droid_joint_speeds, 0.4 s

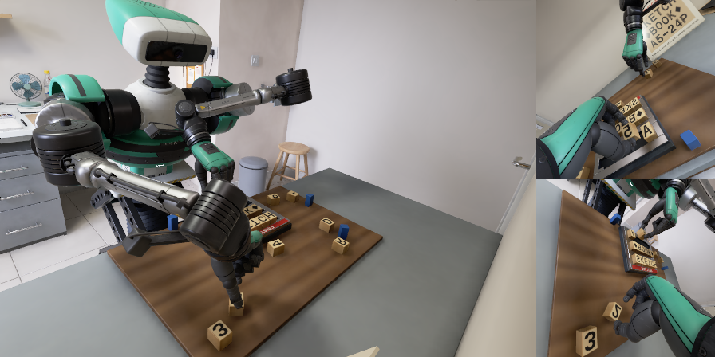R joints 105 20 -86 34 123 -102 -126, 636 -158 54, 22 16 -96, -75 65 -6, 23, tips 15 20 124, 15 73 126, 6 43 74, -10 40 66, -22 39 59. L joints 124 19 -98 132 58 -95 113, 408 -37 82, 22 0 -97, -97 -1 -22, 14, tips 15 -27 124, 15 -67 125, 6 -45 62, -10 -42 56, -22 -42 51. Torso joints 170. Base. Camera 910 -423 429, -60 68 -41, 71 69 10

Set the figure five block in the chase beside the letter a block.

[0.00, -0.02, 0.00, -0.03, -0.01, -0.01, -0.02, 0.76, 0.000, 0.000, 0.000, 0.000, 0.000, 0.000, 0.000, 0.000, 0.000, 0.000, 0.000, 0.000, 0.000, 0.000, 0.000, 0.02, -0.01, -0.01, -0.01, 0.01, 0.00, 0.01, 1.00, 0.000, 0.000, 0.000, 0.000, 0.000, 0.000, 0.000, 0.000, 0.000, 0.000, 0.000, 0.000, 0.000, 0.000, 0.000, -0.002, 0.000, 0.000, 0.000]
